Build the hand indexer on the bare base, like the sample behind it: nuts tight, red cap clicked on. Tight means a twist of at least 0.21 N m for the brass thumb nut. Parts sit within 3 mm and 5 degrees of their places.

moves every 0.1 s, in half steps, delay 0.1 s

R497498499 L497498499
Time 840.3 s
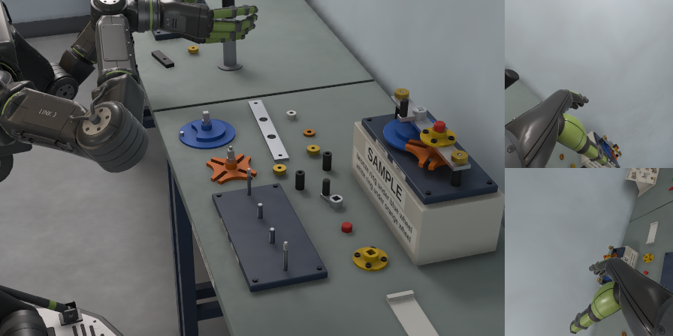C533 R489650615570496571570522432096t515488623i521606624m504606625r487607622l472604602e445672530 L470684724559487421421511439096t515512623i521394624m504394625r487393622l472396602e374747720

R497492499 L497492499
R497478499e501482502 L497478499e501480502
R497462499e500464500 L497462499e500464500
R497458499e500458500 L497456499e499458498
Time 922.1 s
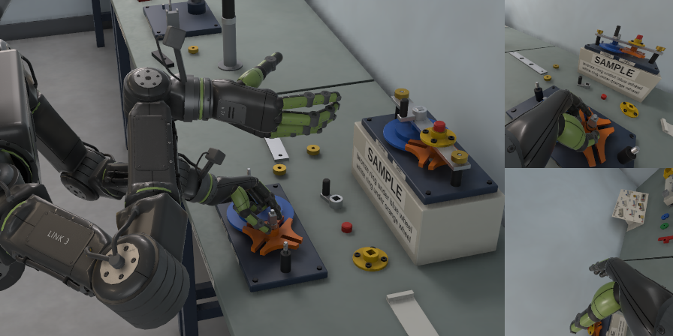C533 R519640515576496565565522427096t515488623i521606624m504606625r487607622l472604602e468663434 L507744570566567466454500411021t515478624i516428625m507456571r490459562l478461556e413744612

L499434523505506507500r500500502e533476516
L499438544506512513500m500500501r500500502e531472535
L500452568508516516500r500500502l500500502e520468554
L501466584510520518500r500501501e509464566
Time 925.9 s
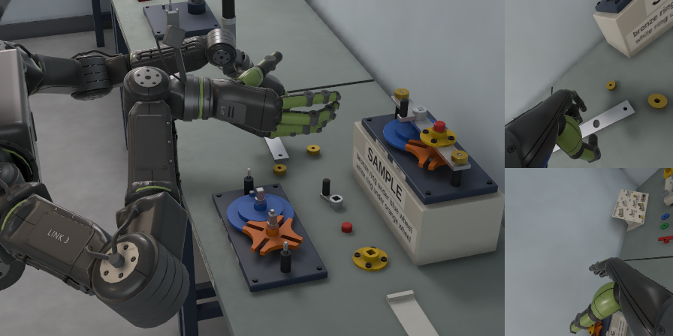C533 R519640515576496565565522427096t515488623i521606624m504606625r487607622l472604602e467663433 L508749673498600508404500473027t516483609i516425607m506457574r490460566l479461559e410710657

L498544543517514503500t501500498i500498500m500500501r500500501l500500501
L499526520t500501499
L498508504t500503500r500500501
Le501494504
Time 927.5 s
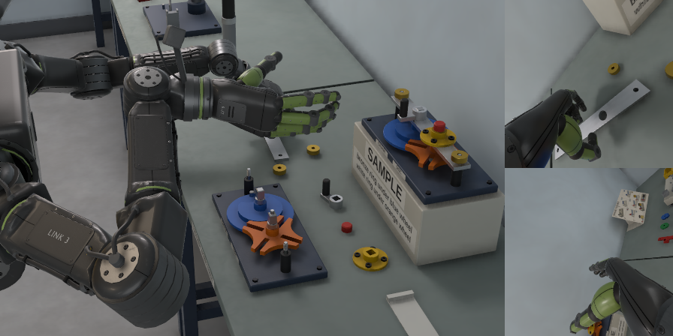C533 R519640515576496565565522427096t515488623i521606624m504606625r487607622l472604602e467663433 L508756680497599516402500479028t516483607i516423607m506457575r490460566l478461560e410710657

L500526522
L500522517
L500512510
L498502501
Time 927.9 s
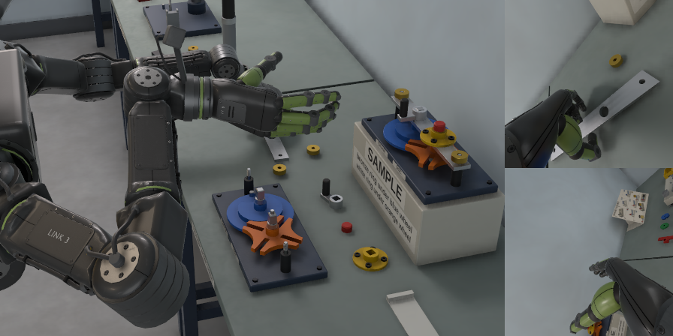C533 R519640515576496565565522427096t515488623i521606624m504606625r487607622l472604602e467663433 L508761684497599516402500479028t516483607i516423607m506457575r490460566l478461560e412711656

hold
hold
L497498499
L498502501
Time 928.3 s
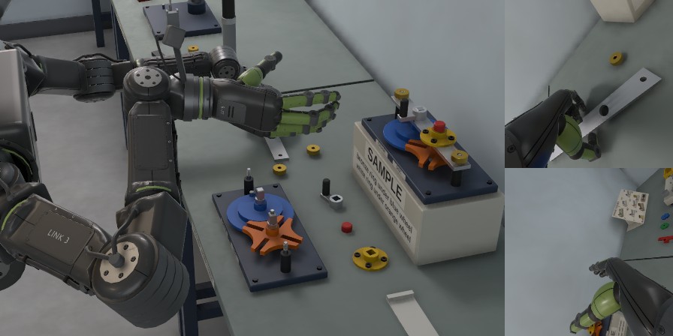C533 R519640515576496565565522427096t515488623i521606624m504606625r487607622l472604602e467663433 L508762684497599516402500479028t516483607i516423607m506457575r490460566l478461560e412711656

L498506501
L499506498501502502500
L499506498
L499508498500500500500
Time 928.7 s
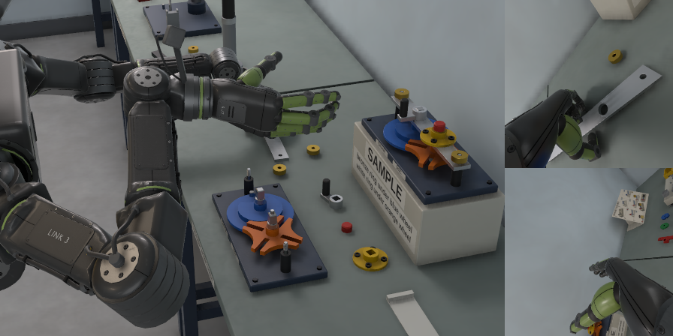C533 R519640515576496565565522427096t515488623i521606624m504606625r487607622l472604602e467663433 L508763685496599516402500480028t516483607i516423607m506457575r490460566l478461560e412711655

L499496498
L496496498i500499501
hold
hold
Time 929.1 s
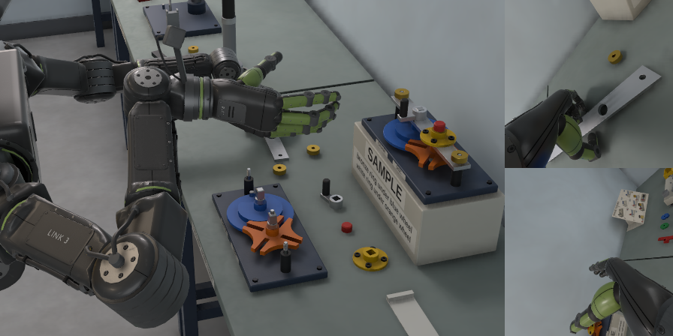C533 R519640515576496565565522427096t515488623i521606624m504606625r487607622l472604602e467663433 L508763684496599516402500480028t516483607i516423607m506457575r490460566l478461560e412711655

hold
Li500500501
L499498498t500494500i500505501
Li500505500
Lt501495500i501505500
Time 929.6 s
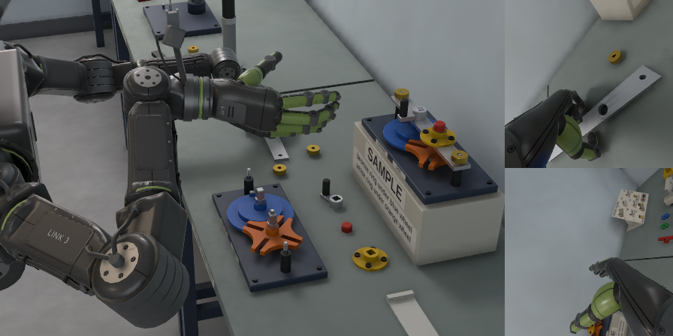C533 R519640515576496565565522427096t515488623i521606624m504606625r487607622l472604602e467663433 L508763684497599516402500480023t516479607i516426608m506457575r490460566l478461560e412711655

Li501505500
Li501505500
Lt499504500i500505500
Lt500503500i499500500
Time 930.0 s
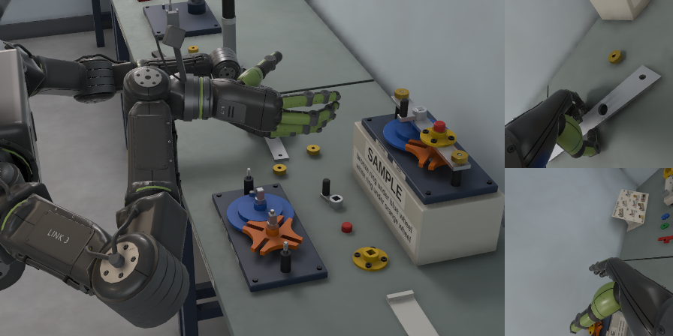C533 R519640515576496565565522427096t515488623i521606624m504606625r487607622l472604602e467663433 L508763684496599516402500480019t517478607i517431608m506457575r490460566l478461560e412711655

Lt500496498i500504498m500500499r500500499l500500499
L497500499t501488497i502509496m500500497r500500497l501500497
Lt501483495i502514494
Lm500500497r500500497l501499497
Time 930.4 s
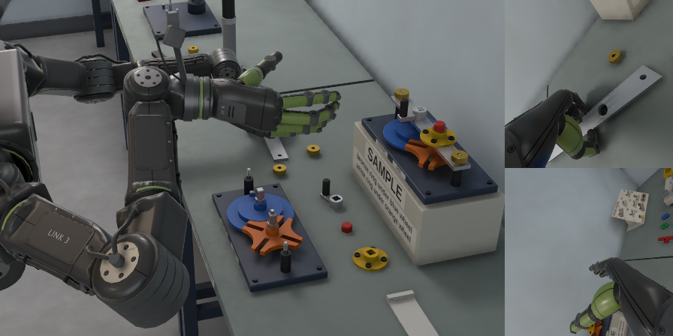C533 R519640515576496565565522427096t515488623i521606624m504606625r487607622l472604602e467663433 L508763684496599516402500480018t517477606i517432607m506456572r490460564l479461557e412711655

Lt502484495i503515494m500500497r500500497l501499497
L500500500m500500497r500500497
Lm500500497r500500497l500500498
L499502498m500500497r500500497l500500498
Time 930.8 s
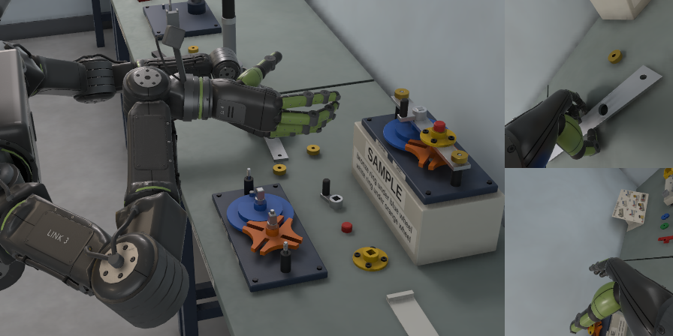C533 R518640515576496565565522427096t515488623i521606624m504606625r487607622l472604602e467663433 L508763684496599516402500480017t517477607i518432607m506456569r490460561l479460555e412711655

hold
Lm500500497r500499498l500499498
hold
Lm500500497r499499498
L498492494
